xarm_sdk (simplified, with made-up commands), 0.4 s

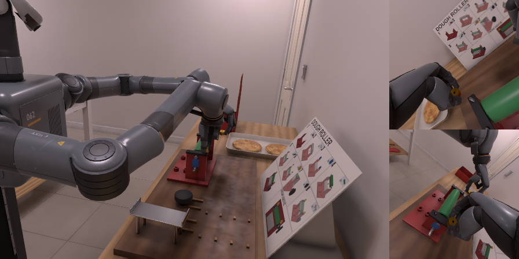R 584 103 159, -3 3 -100, 19 98 3, 17, tips 16 28 123, 25 62 124, 6 60 125, -14 43 56. L 661 292 153, 6 1 -100, -97 22 -6, 18, tips 16 -28 124, 25 -61 125, 6 -63 124, -13 -42 58. Camera 522 -720 509, 3 94 -33, 100 -1 7
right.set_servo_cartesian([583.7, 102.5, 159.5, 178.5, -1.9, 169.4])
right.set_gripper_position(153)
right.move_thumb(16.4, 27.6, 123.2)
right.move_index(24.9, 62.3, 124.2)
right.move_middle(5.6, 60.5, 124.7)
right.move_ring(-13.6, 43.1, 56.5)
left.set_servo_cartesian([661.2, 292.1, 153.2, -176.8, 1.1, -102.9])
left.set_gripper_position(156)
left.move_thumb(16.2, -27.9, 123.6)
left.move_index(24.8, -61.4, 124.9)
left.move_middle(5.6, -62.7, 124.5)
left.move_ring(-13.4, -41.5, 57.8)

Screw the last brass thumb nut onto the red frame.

right.set_servo_cartesian([582.9, 102.7, 159.3, 178.5, -2.0, 169.4])
right.set_gripper_position(24)
right.move_thumb(17.9, 37.9, 120.6)
right.move_index(24.9, 57.5, 122.7)
right.move_middle(5.6, 55.6, 122.9)
right.move_ring(-13.5, 43.2, 56.5)
left.set_servo_cartesian([621.2, 273.1, 185.9, -179.4, 0.0, -101.0])
left.set_gripper_position(24)
left.move_thumb(18.4, -39.6, 120.8)
left.move_index(23.8, -54.5, 123.0)
left.move_middle(5.6, -57.5, 122.7)
left.move_ring(-13.4, -42.7, 56.4)
